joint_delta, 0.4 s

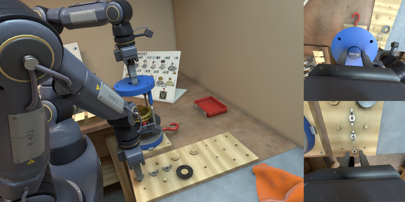R joints -13 24 13 130 -37 41 55, 310 -105 51, 0 0 -100, 4 -100 0, 30. L joints -27 14 9 89 -19 88 38, 384 88 297, 0 0 -100, 0 -100 0, 43. Torso joints 459. Base. Camera 300 -563 525, 19 87 -45, 95 -28 -16

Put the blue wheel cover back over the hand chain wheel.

L511506493560495433505490 B500500500
